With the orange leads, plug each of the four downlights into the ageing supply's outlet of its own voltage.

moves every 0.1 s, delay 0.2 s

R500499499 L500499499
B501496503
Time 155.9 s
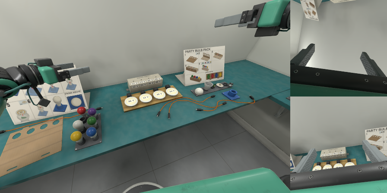C543 R573513355460528587592506540110e657562281 L437548348554521581416512553110e356598256

B502484510
R501500499 B505469518
B507457526
B509449531
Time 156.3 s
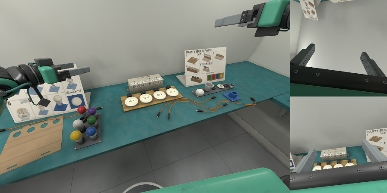C543 R573513355460528588592505540110e659562282 L438548348555521581416513553110e358598257

B510444534
B510446533
B508452530
B506462524
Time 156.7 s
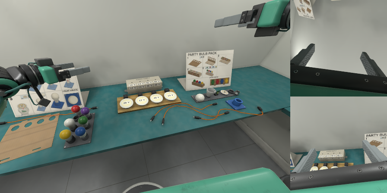C543 R573514356460528587592506540110e654562278 L437548348554521581416512553110e353598257

B504474516
B502488508
hold
hold
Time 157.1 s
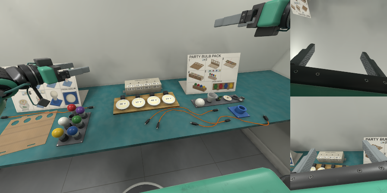C543 R573514355460528587591506540110e655562281 L437548348554521581416512553110e355598255

hold
hold
hold
hold
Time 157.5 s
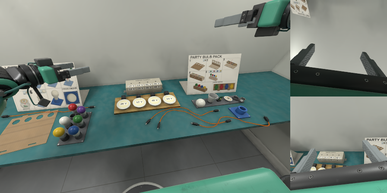C543 R573513355460528587592506540110e657562281 L437548348554521581416512553110e357598256

hold
L497501499499500500460
L492503499497499500460
L478510499491496499460
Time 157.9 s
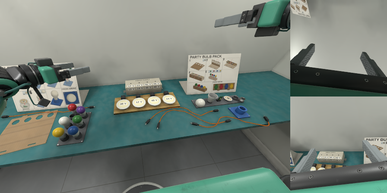C543 R573513355460528587592506540110e657562281 L437549348554522581416513553109e356598256

L464519499484493498460
L450526499479490497460
L441530499476486497500
L439531498476484498500
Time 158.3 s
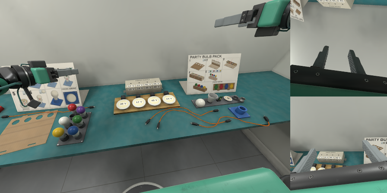C543 R573513355460528587592506540110e657562281 L422556348547538580412526540028e351593247

L439531498477483498500
L438531498478481499500
L438531498479479500500
L438530498480478501500
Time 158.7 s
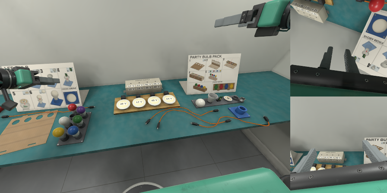C543 R573513355460528587592506540110e657562281 L395570348529563572407537505029e346585237

L438530498482477501500
L437529498484476503500
L438529497486475504500
L437528497487474505500
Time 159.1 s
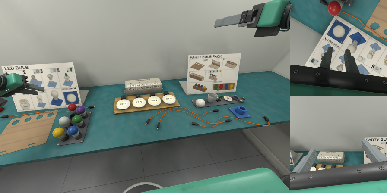C543 R573513355460528587592506540110e657562281 L371582347509580559411534468029e345581235

L438527497489474506500
L438527498491473508500
L438527498492473509500
L438526498494473510500
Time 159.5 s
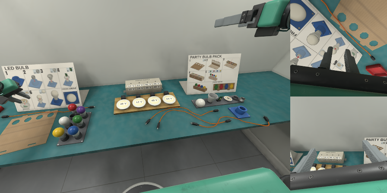C543 R573513355460528587592506540110e657562281 L339597346480590539433517427029e345581238

L439525498496474512500
L439525498498474513500
L441525498499475514500
L452524498500480513500
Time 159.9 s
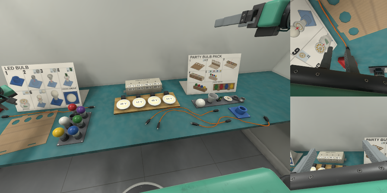C543 R573513355460528587592506540110e657562281 L311609345454587519467503406029e348584245

L464521499501486511500
L481513500501493507500
L493505501501497503500
L499501501
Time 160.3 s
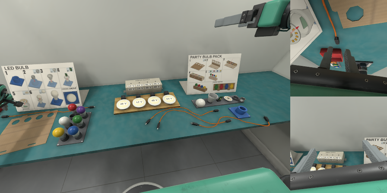C543 R573513355460528587592506540110e657562281 L295618344440580506489499401029e350587251

hold
hold
hold
hold
hold
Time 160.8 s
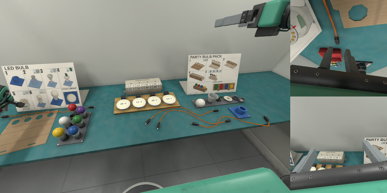C543 R573513355460528587592506540110e657562281 L294619344439579506490500401029e350588251

L501498499
L502497499
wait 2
L500499499
hold
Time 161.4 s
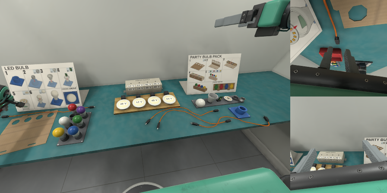C543 R573513355460528587592506540110e657562281 L294618344439579506490500401029e350587251

L500500499
L499501499
L496504500
L492510501
L488515502
L486517503
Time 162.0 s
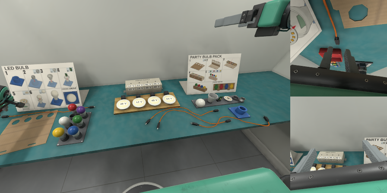C543 R573513355460528587592506540110e657562281 L293620345439579506490500401029e351588252

L487517503500500501500
L488516502e503500508
L490512501e502497506
L494505500
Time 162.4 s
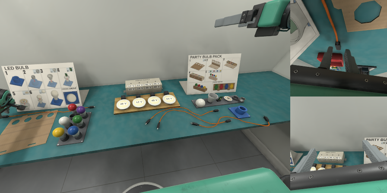C543 R573513355460528587592506540110e657562281 L287628346439579506490500400029e352589255

hold
L500499499
L500499499
hold
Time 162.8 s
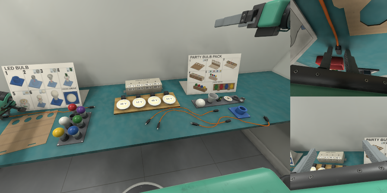C543 R573513355460528587592506540110e657562281 L284631346438579506490500401029e353589256

hold
L501499499500500500472
hold
hold
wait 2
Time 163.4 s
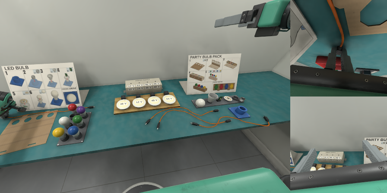C543 R573513355460528587592506540110e657562281 L285631346438579506490500401012e353589256

hold
L500497499
L500493499
L501482499
L503470500500502500500
L508459502497506499500
L516453505494512498500
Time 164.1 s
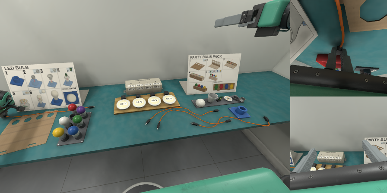C543 R573513355460528587592506540110e657562281 L285626346438579506489500401012e352586256

L526449509490519498500
L534449512487525497500
L539450514487528497500
L542454515487529498500
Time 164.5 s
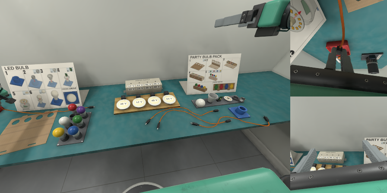C543 R573513355460528587592506540110e657562281 L291608349442581510472491404012e350581256

L549463516487530499500
L554474518488530499500
L558481519490531499500
L561483520490531500500
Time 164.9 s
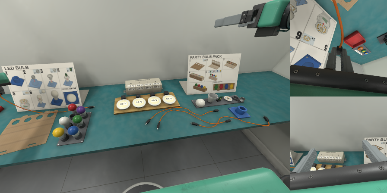C543 R573513355460528587592506540110e657562281 L313588357451585518430473434011e351573261

L561484519491531501500
L563484520491531502500
L562484519492531502500
L561484519493531503500
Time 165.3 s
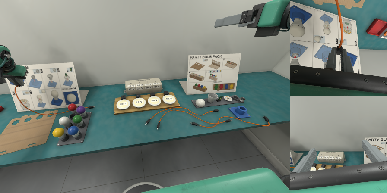C543 R573513355460528587592506540110e657562281 L340581366460588526409465479011e354571269

L560484519494531504500
L562485519495532504500
L563488518496532504500
L562491515497531505500
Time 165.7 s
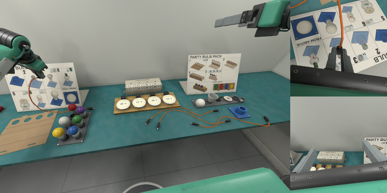C543 R573513355460528587592506540110e657562281 L368574375470589534412460527011e360568280

L562500511497531506500e517504520
L564507508498532507500
L564511506499532508500
L564512505500531508500
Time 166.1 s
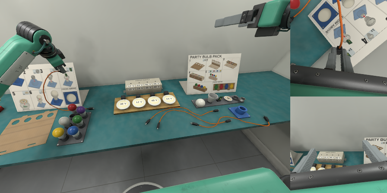C543 R573513355460528587592506540110e657562281 L395572381480589541440456566011e367568289

L563513505501531508500
L564513505501531509500
L565513505502531510500
L565513505503531510500
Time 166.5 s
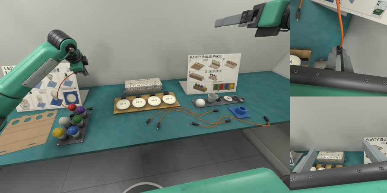C543 R573513355460528587592506540110e657562281 L424578384489587549484450585011e375570296

L564512504504530511500
L563512504505529511500e528506519
L562512505506529512500
L562512505507529513500
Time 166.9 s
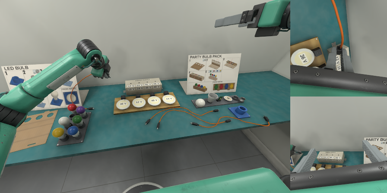C543 R573514355460528587592506540110e657562281 L453584387499583556532448579011e386571304

L563511504507528513500
L564512504508528514500
L564512505509528515500
L564512505510528515500
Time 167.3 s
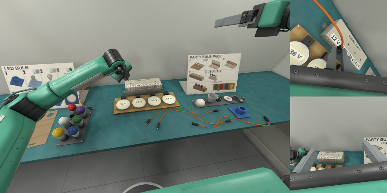C543 R573514355460528587592506540110e657562281 L481590390509578562572452551011e400571313

L563511504511527515500e542501514
L564511504511526515500e543500512
L563512504512525516500
L561511504513524516500
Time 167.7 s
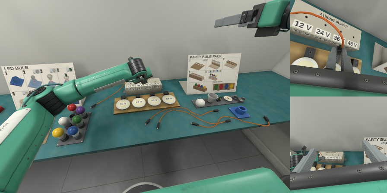C543 R573514355460528587592506540110e656562281 L506595392517572567593466514011e413570318

L555514504512521515500
L545517503510517513500
L528521502507511508500
L512522501503505503500
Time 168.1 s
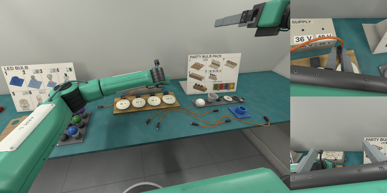C543 R573513355460528587592506540110e656562281 L536602395525564572596494472011e437567322

L502515500
L499506499
L498502499500500500500
L499500499
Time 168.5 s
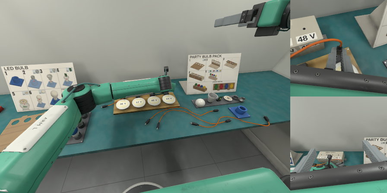C543 R573513355460528587592506540110e656562281 L542610395528563573594500465011e440570321

hold
hold
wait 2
L498498498
L497498498
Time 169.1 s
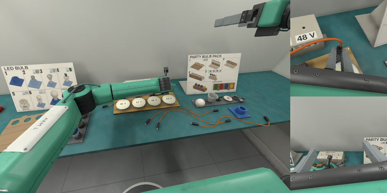C543 R573513355460528587592506540110e656562281 L542611395527563573594500465011e440570321

hold
hold
hold
L500501499
L501505500
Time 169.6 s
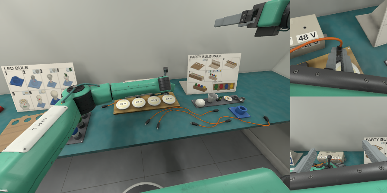C543 R573513355460528587592506540110e656562281 L541611395527563573594500465011e439570321

L502510500e504511498
L502514500
L500513500
L499510499
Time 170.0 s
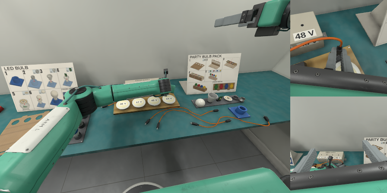C543 R573513355460528587592506540110e656562281 L542614396528563573593500465011e440572321

L499508499
L499507499
L499510499
L499513499
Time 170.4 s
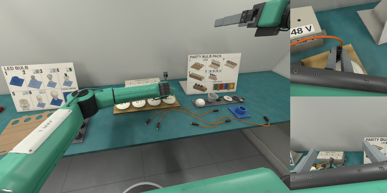C543 R573513355460528587592506540110e656562282 L542618396528561574594500465011e441576321

L499511498
L499511498
hold
hold
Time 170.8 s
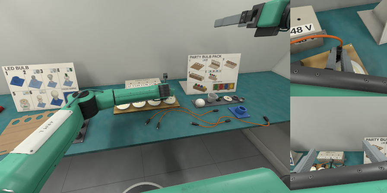C543 R573513355460528587592506540110e656562282 L542620397528560575594500465011e441577321

hold
L500511498
L499513498
L499514498
L499516498
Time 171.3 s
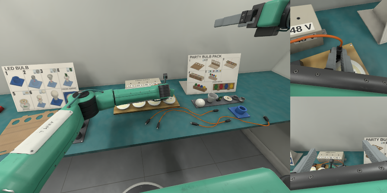C543 R573513355460528587592506540110e656562282 L542620397528560575594500465011e441577321

hold
hold
L500512498
L500508499
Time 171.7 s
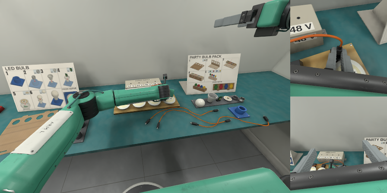C543 R573513355460528587592506540110e656562282 L542621397528560575594500465011e441578321

L500504499
L500500499
L500498499
L500497498
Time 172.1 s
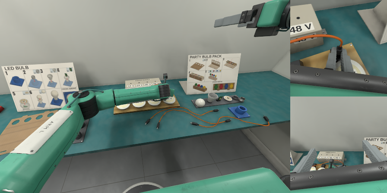C543 R573513355460528587592506540110e656562282 L542620396527562574594500465011e441576321

hold
hold
R499499498500500500460 L500497498501500500517
R499499498500500500460
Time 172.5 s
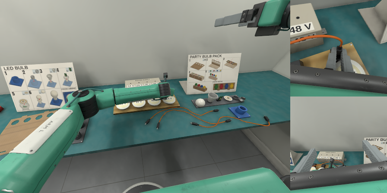C543 R573513355460528587592506540110e656562281 L542620396527563573594500465011e441576320

R499499498500500500460
R499499499500500500460
R499499499500500500464
hold
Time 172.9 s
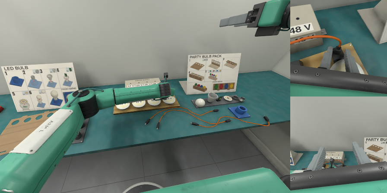C543 R573513355460528587592506540053e656562281 L542620396527562573594501465028e442575321

hold
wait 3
L499498499
L498497498
L497491493
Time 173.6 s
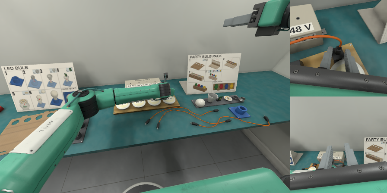C543 R573513355460528587592506540028e656562281 L542620396527562573594501465028e441575321

L494483486
R497500499 L490475480499500499500
R496501499500500499500 L487470476499499498500
R488507500499498496500 L477470476498496496500e473492499
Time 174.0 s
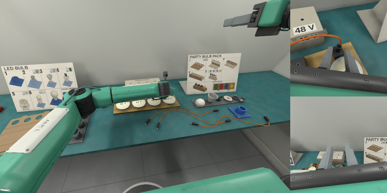C543 R573514355460528587592506540028e656562281 L540613391527563573594500465028e436572321

R476516501497496493500 L463476476495493493500e463499496
R463526504495494490500 L451483478492489490500
R454533506494492488500 L443487479491487488500
R451537505493490487500 L440488479491486487500
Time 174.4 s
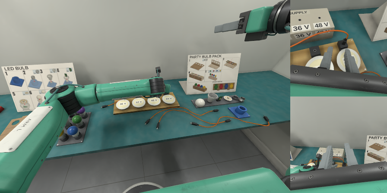C543 R563521356458536584589499545028e651564291 L525603381526565572596488475028e420570319

R451538504493489487500 L440488479491485487500
R451537504494488487500 L441488479490485488500
R450537504494488488500 L440488479490485488500
R449538504494487489500 L439488479491484488500
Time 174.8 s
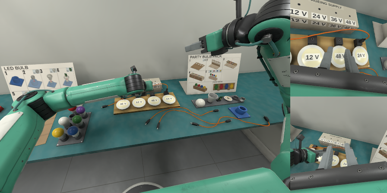C543 R542538359454552572579487560028e638568309 L500598371524569568595468499028e397572311

R450537504494486490500 L439489479491484488500
R450537504494486490500 L440488479491484488500
R450537504494486491500 L439488479491484489500
R450537504495485492500 L439488479491483489500
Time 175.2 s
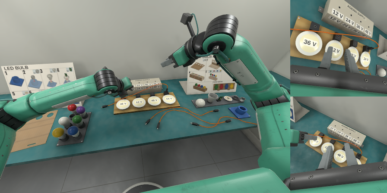C543 R523553361450565558565483574028e626571319 L477593363522573564586454522028e381573301

R450537504495484492500 L439488479491483489500
R451536504495484493500 L440489479492483489500
R451536504495484495500 L440488478492482490500
R451535504495483496500 L441488479492483490500
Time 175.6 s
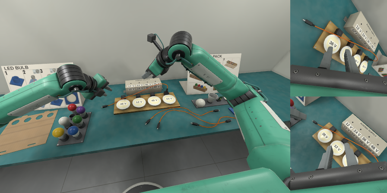C543 R498573364448576538540483590028e605577331 L447588353519578559565445552028e359571277

R452536504495483496500 L442488479492483490500
R452536504495483497500 L447489481493484492500
R452535504495483498500 L454490484494486493500
R452535504496483499500 L468492488496490495500
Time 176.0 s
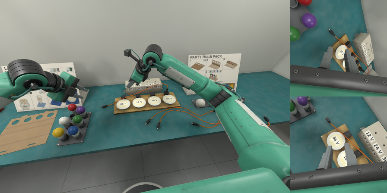C543 R476589366446582517514489598028e587583336 L422583344517582555541444572028e348567255

R452535504496483500500 L484495493498495498500
R453535505495483502500 L495498498499498499500
R453535505495483502500
R459533504497485503500 L501499499
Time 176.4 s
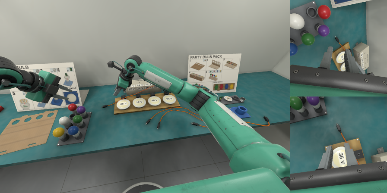C543 R454606368444583496487496599028e567588337 L412581341516583553531445578028e345566247

R468528502498489503500
R481521501498493502500
R492510501
R499503501
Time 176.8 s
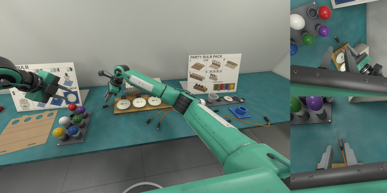C543 R440619369444581482470500595028e551591335 L412581341516584553531445578028e346566247

hold
hold
hold
hold
hold
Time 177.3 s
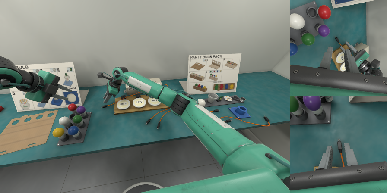C543 R439620369444581482470500595028e550592334 L412581341516584553531445578028e345566247

R502498499500499500500 L503499500
R503497499
R502498499
hold
hold
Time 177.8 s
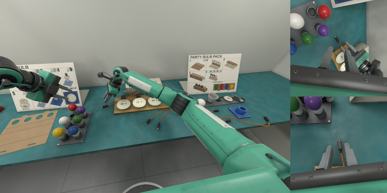C543 R439620369444581481469500595028e550591334 L413581341516584553531445578028e345566247

R500500499
R500502499 L502499499
R498508498
R496514497501501500500
R495518497501501499500
R495520497
